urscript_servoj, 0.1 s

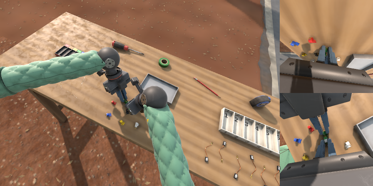R joints 60 35 -57 85 -101 76 -32, 919 -144 20, 15 46 -87, 95 -31 0, 11. L joints 71 12 -69 63 88 -83 -62, 933 -101 16, -14 -40 -90, 95 -31 0, 9. Torso joints 589. Camera 628 -258 621, 52 14 -85, 43 -90 11
servoj([1.0486, 0.6184, -0.9884, 1.4917, -1.7622, 1.3294, -0.5578]) # right
rq_move(230) # right
servoj([1.2461, 0.2133, -1.2111, 1.1028, 1.5405, -1.4561, -1.0850]) # left
rq_move(233) # left
set_torso([0.589])

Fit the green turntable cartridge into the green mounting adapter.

servoj([1.0427, 0.6181, -0.9869, 1.4958, -1.7700, 1.3139, -0.5504]) # right
rq_move(255) # right
rq_move(254) # left
